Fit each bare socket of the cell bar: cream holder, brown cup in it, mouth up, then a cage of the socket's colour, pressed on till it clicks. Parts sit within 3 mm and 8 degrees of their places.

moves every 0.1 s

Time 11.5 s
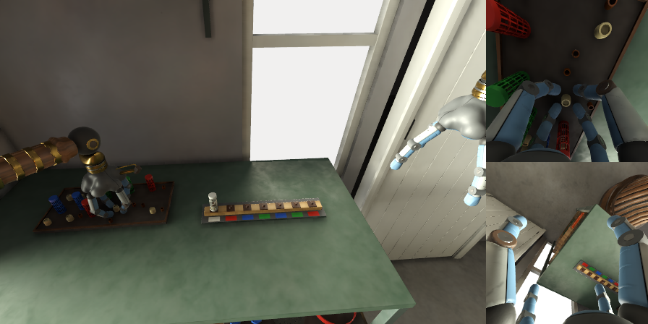C537 R626592363500600500400500510195t500390679i609500679m500609679r391500679e665543269 L386663393500600500591500458041t500530679i530500679m500470679r470500679e345579298

L500496499
L500496499
hold
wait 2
Lt500495500i495500500m500505500r505500500
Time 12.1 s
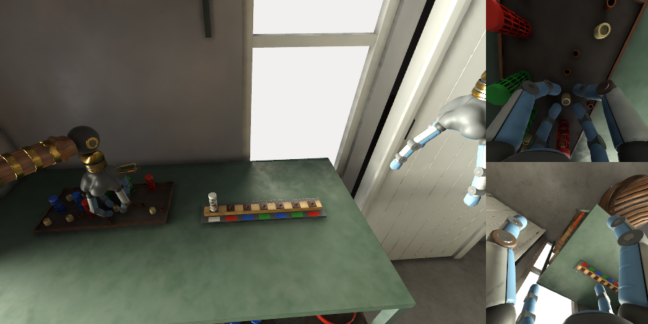C537 R626592363500600500400500510195t500390679i609500679m500609679r391500679e665543269 L386662393500600500591500458041t500530679i530500679m500469679r470500679e345579297

hold
Lt500495500i495500500m500505500r505500500
Lt500495500i495500500m500505500r505500500
Lt500495500i495500500m500505500r505500500
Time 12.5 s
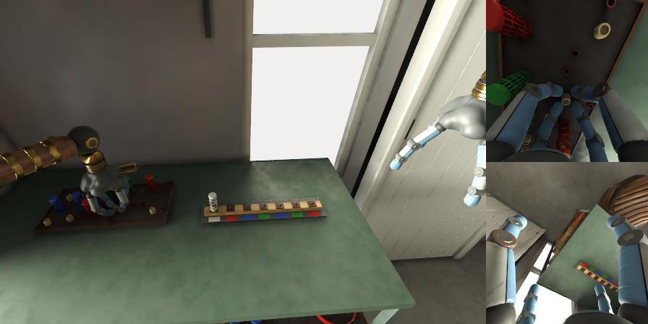C537 R626592363500600500400500510195t500390679i609500679m500609679r391500679e665543269 L386662393500600500591500458028t500523679i524500679m500475679r476500679e345579297

Lt500495500i495500500m500505500r505500500
Lt500495500i494500500m500506500r506500500
Lt500495500i494500500m500506500r506500500
Lt500495500i494500500m500506500r506500500
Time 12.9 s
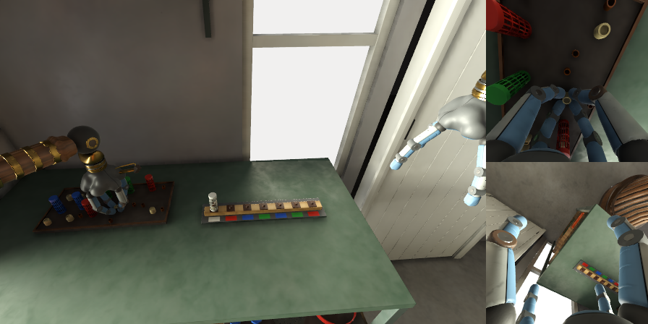C537 R626592363500600500400500510195t500390679i609500679m500609679r391500679e665543269 L386662393500600500591500458017t500517679i518500680m500481680r482500680e345579297

Lt500499499i494500499m500501499r502500499
Lt500496497i494500496m500506496r506500496
Lt500493495i489500493m500512493r512500493
Lt500490494i485500490m500516491r517500490
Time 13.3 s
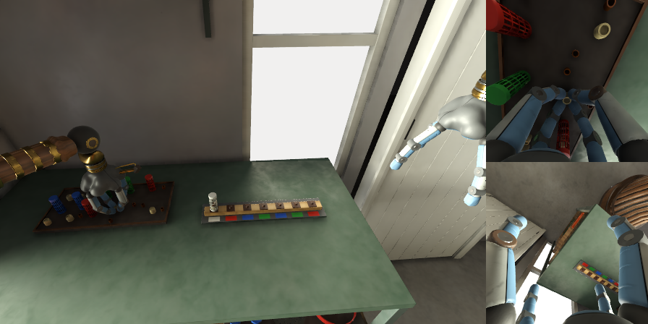C537 R626592363500600500400500510195t500390679i609500679m500609679r391500679e665543269 L386662393500600500591500458014t500516678i516500679m500483679r483500679e345579297

Lr516500491
Li486500492
Lt500491496
hold
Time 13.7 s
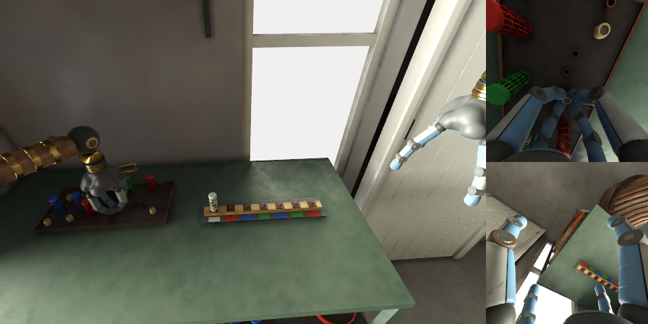C537 R626592363500600500400500510195t500390679i609500679m500609679r391500679e665543269 L386662393500600500591500458013t500516678i516500678m500483678r483500679e345579297

hold
L500494499
L502490499
L508485499
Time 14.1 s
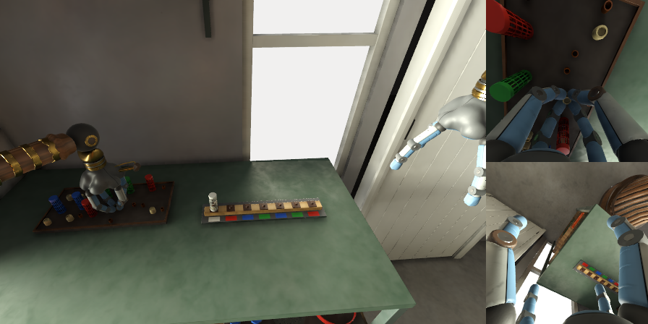C537 R626592363500600500400500510195t500390679i609500679m500609679r391500679e665543269 L387659393500600500591500458013t500515678i516500678m500483678r483500679e345578297

L517482499500501500500
L529481499500502500500
L539482499500503500500e511491519
L547483499500503500500e514490523
